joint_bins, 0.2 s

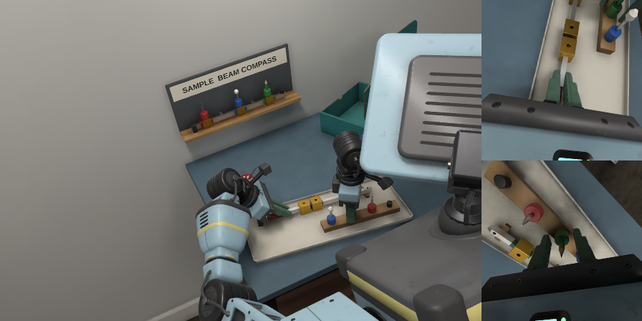R joints 121 20 -93 95 -91 87 -156, 513 -53 37, 1 0 -100, -77 64 -1, 39. L joints 90 19 -41 65 -94 90 -69, 617 90 25, -11 -68 -73, -98 17 -1, 7. Torso joints 335. Base. Camera -177 389 898, 76 -20 -62, -38 -91 -17

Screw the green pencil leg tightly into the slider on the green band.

128 128 128 128 128 128 128 0 128 128 128 128 128 128 128 0 128 128 128 128
